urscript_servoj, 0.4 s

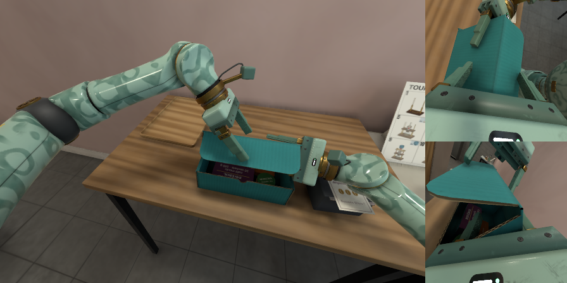R joints 55 42 -50 101 -66 42 -127, 549 -46 132, 21 97 -9, 66 -7 75, 64. L joints 96 32 -70 98 -100 87 -50, 518 19 180, -6 -61 -79, -100 0 8, 99. Torso joints 216. Base. Head 14 42. Camera 202 20 456, 72 18 -67, 24 -97 0
servoj([0.9661, 0.7250, -0.8676, 1.7695, -1.1446, 0.7385, -2.2090]) # right
rq_move(106) # right
servoj([1.6777, 0.5579, -1.2293, 1.7093, -1.7500, 1.5215, -0.8725]) # left
rq_move(25) # left
set_torso([0.216])
set_base([0.000, 0.000, 0.0000])
set_head([0.2448, 0.7346])

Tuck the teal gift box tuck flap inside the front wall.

servoj([0.9615, 0.7227, -0.8648, 1.7655, -1.1386, 0.7394, -2.2075]) # right
rq_move(112) # right
servoj([1.6405, 0.6349, -1.2536, 1.9278, -1.9922, 1.3211, -0.7639]) # left
rq_move(39) # left
set_base([0.000, 0.000, 0.0002])
set_head([0.2460, 0.7359])
